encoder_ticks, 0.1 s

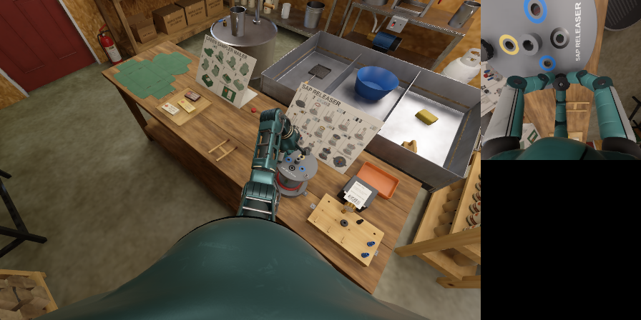R joints 11 35 71 -36 -88 -118, 573 -156 200, 0 1 -100, -23 97 1, 22, tips 0 -19 151, 17 10 151, -16 9 152. Torso joints 819. Base. Head 1 57. Camera 100 2 900, 54 1 -84, 3 -100 0
2168,2444,2858,1641,1047,702,22,0,-19,151,17,10,151,-16,9,152,819,0,0,2048,2065,2700

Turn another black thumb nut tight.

2160,2526,2702,1587,908,993,7,0,-13,148,8,5,146,-6,3,147,819,0,0,2048,2065,2700
